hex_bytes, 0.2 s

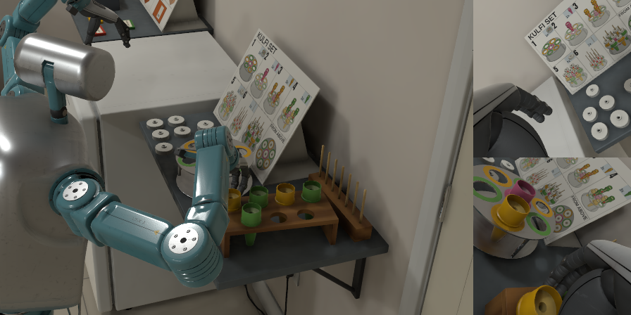R 16 945 1343, 0 100 0, 50 0 87, 36, tips 15 21 124, 22 71 125, 4 72 125. L -334 781 1800, 0 100 0, -88 0 -48, 96, tips 15 12 123, 21 -106 124, 4 -106 125. Base. Camera 1055, 2 53 85, 100 -3 0

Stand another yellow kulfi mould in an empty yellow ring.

8007FF6F6800800800C78800800800800800800800800800800800800800800800000800800800800800800800800800800800800
